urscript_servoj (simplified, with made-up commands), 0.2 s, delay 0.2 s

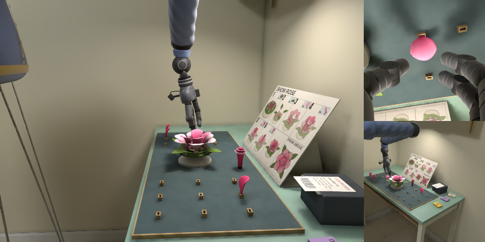R joints 88 11 -113 90 -67 -14 107, 792 57 904, 20 -3 -98, 47 88 7, 44, tips 0 -34 177, 15 33 178, -15 32 178. Torso joints 854. Base. Camera 435 -926 1174, 28 93 -23, 96 -30 -2
servoj([1.5377, 0.1999, -1.9638, 1.5689, -1.1616, -0.2373, 1.8654])
rq_move(182)
set_thumb([0.000, -0.034, 0.177])
set_index([0.015, 0.033, 0.178])
set_middle([-0.015, 0.032, 0.178])
set_torso([0.854])
set_base([0.000, 0.000, 0.0000])

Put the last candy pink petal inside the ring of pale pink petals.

servoj([1.5069, 0.2025, -1.9689, 1.5453, -1.1358, -0.2465, 1.8397])
rq_move(176)
set_thumb([0.000, -0.035, 0.177])
set_index([0.015, 0.034, 0.178])
set_middle([-0.015, 0.033, 0.178])
set_base([0.000, 0.000, -0.0005])
